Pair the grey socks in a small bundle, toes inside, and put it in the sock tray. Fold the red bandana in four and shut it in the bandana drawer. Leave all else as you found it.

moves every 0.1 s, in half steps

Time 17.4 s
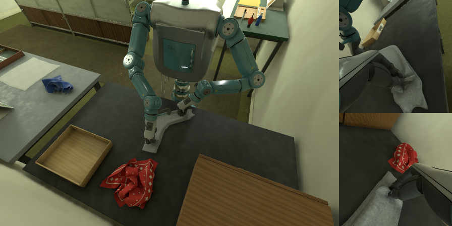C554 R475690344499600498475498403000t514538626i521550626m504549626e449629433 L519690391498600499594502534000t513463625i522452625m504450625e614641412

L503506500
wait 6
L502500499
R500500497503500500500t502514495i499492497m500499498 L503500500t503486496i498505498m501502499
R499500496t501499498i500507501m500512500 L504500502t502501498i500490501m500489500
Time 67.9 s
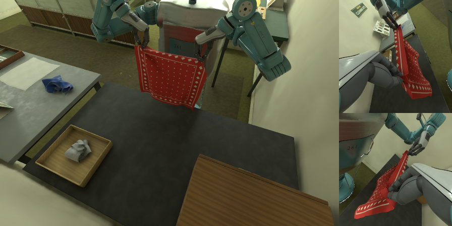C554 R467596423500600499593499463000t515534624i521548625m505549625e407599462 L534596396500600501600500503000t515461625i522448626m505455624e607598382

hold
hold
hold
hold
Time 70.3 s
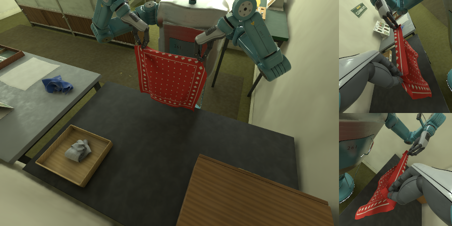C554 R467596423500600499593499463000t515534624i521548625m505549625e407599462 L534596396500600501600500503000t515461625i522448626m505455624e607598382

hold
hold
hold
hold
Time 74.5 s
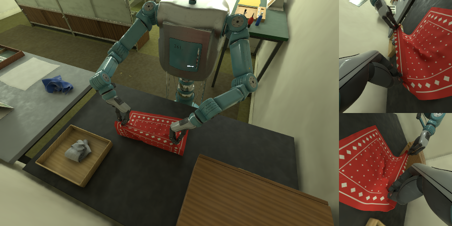C554 R440661356486593466593500463000t515534624i521548625m505549625e425622449 L507661329486593466599515501000t514462625i521449626m505456624e591629389

R499494498513488497500 L508494522516490497500
R500492497522486495500 L512494531522484495500
R502494499526482497500 L513494538525482493500
R505500509527482499500 L512500544527482491500t501491497
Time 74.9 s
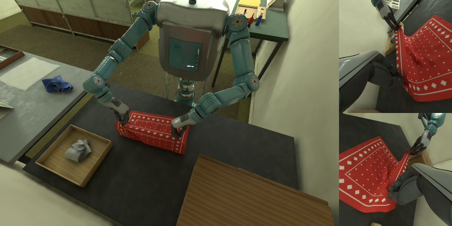C554 R440660356492598480597502475000t515534624i521548625m505549625e432613439 L509660337493598480598510515000t514462625i521449626m505456624e593628389

R506510521525486503500 L512510550524484488500t501490497i499509497
R508522532522494511500 L510524554521490481500t502488496i499510496m500501499
R511532542518500519500 L508532555518496475500t502486495i499511496
R511542552516502523500 L505540557517498471500t502485495i499513495m500502499
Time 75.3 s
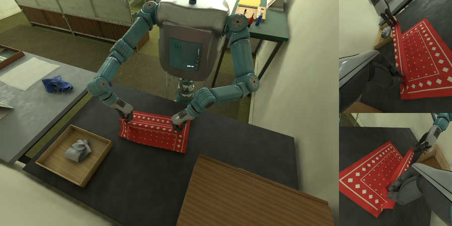C554 R442665365484599495597515480000t515534624i521548625m505549625e435612437 L512665349509599495597492522000t515461625i522448626m505456624e593629389

R515546560516502523500 L507544559518498468500m500502499
R515550563515502521500e470538539 L508548561518500468500
R513552561515504521500e476532534 L509552559515500470500
R511554555510502515500e482532532 L508552555511500478500
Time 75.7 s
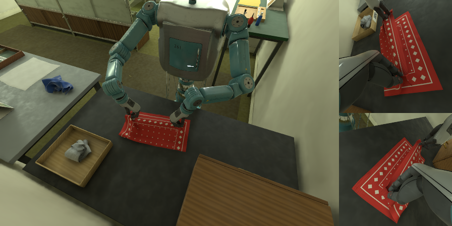C554 R445676378468595505593532481000t515534624i521548625m505549626e429621445 L515676363531595506593469520000t515461625i523449626m504457624e588630390

R509554546506502508500e484532534 L509552546507500489500
R504552540 L509552539
R503552536 L509552534
R503544526 L507544525e514514514
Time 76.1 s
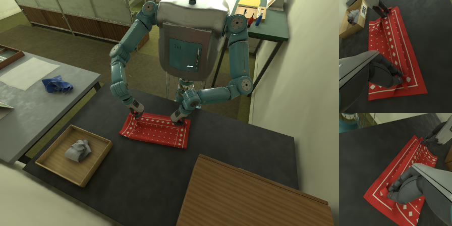C554 R447687386467594507592534481000t515534624i521547625m505549626e426628452 L516686371533594508592466520000t515461625i523448626m504457624e590636394

R500534516 L505534516
R498520507 L504520505
hold
L502502499
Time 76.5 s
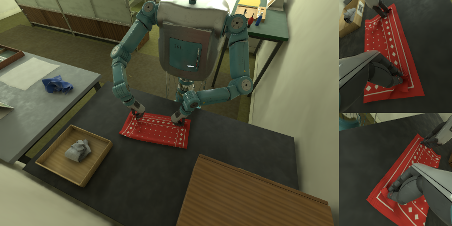C554 R448690388467594507592534481000t515534624i521547625m505549626e426630454 L517690372533594508592466520000t515461625i523448626m504457624e591637395

hold
hold
Lt502485495
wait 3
R494500499498500491500 L504500499498500510500
R493500501495500481500t501507498i500498499m499501499 L506500501495500519500t501492497i498506498m500494501
R491500502492500471500t500495500i501512502m499512500 L508500504493500529500t500508499i499491500m499483502
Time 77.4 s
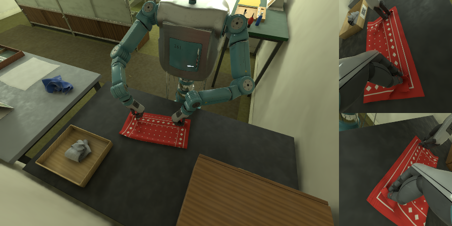C554 R447690388473596506594528481000t515534624i521548625m504550626e425630455 L517690373527596507594472520000t515461625i523448626m504457623e594638396

R488500504492500465500t500487500i500522501m500522500 L510500502492500535500t501516499i499481500m499473502
R490500503494502464500t500484501i500524500 L510500502492500538500t500521500i499478499m500474502
R491502502492502465500t500489501i500517500m500514500 L508500504492500535500t500515500i499484499
R490502503493500469500i500508500 L510500502492500532500
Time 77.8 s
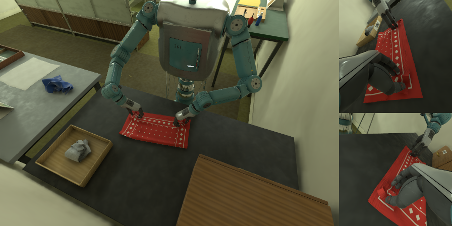C554 R446690388498600500598502480036t515521624i521571625m504571626e424633459 L518690373502600501598498521036t515479624i522427626m504428626e607641403

R488502502494500474500t500499500i500503500 L511500501493500529500t500502500
R490502500496500475500m500501500 L513502503494500525500m500499500
R490502503497500477500 L511502501494500521500
R490500503497500487500 L510502502496500514500
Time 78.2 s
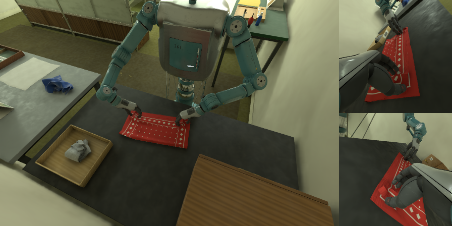C554 R445690389517598496596482480039t515520624i521574626m504574625e425634459 L520690373483598496596517521040t515480624i521425625m504426626e616641408

R490502503499500496500 L510502502499500506500
R488502502t500499500 L513502503
R486502501t500498500 L513502503
R487500503500500500500t500497500 L513500503t500502501
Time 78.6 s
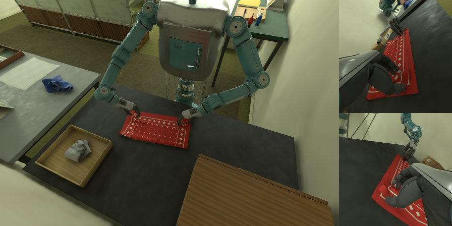C554 R442690389519598496596480480037t515522624i521574626m504574625e425633459 L522690374481598496596520521038t515479624i521425625m504426626e619640409

R490492503 L510492502t500503501
R493470501t500496501 L506470501
R499446498 L500446500t500501500
R502438499t501500500 L500438500
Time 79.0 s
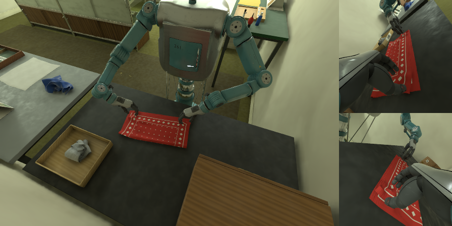C554 R441684389519598496596480480041t515518625i521574626m504574625e422632460 L523684374481598496596520521041t515482625i521425625m504426626e621638409

R500444500t500501500 L500446500t500499500
R500466500 L500468500
hold
hold
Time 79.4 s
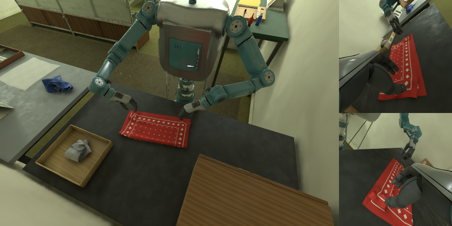C554 R441677389519598496596480480040t515519625i521574626m504574625e420630461 L523677374481598496596520521040t515481625i521425625m504426626e622636407

hold
hold
hold
L499500498
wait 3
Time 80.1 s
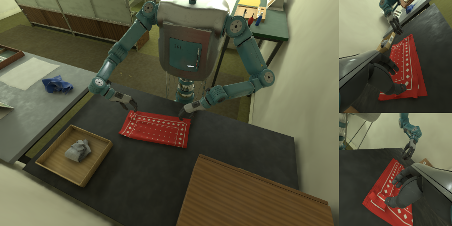C554 R441677389520598496596480480040t515519625i521574626m504574625e420630461 L523677374481598496596520521040t515481625i521425625m504426626e622636407

B501500505
B503501519
B505502537
B506503549
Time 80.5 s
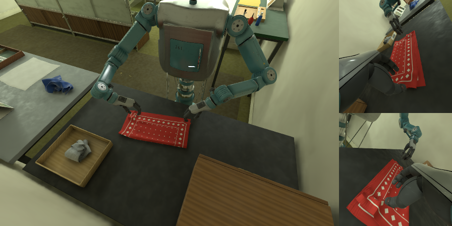C554 R449677381520598497597480488040t515519625i521574626m504574625e422630454 L532677372481598495594520528040t515481625i521425625m504426626e626636411

B507504551
B506503542
B503501526
hold
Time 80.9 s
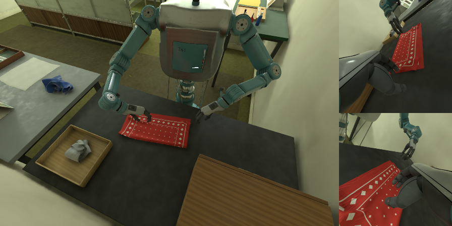C554 R462677370520598500598480499040t515519625i521574626m504574625e428630437 L545677370482598493590520538040t515481625i521425625m504426626e636636421

hold
hold
hold
hold
